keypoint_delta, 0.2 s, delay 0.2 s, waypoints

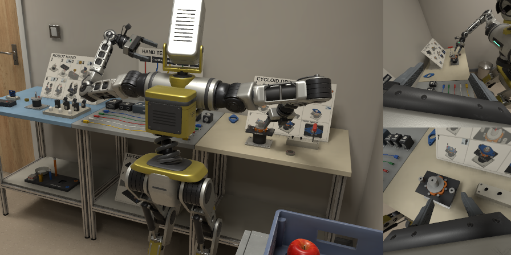R 397 587 1649, -16 76 63, 97 0 25, 66. L -187 299 1843, 95 28 -16, -27 43 -86, 110. Base. Camera 704, 1 35 94, 100 -3 0

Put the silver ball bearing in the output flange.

R543536435534500525540500485 L499500499 B500500500
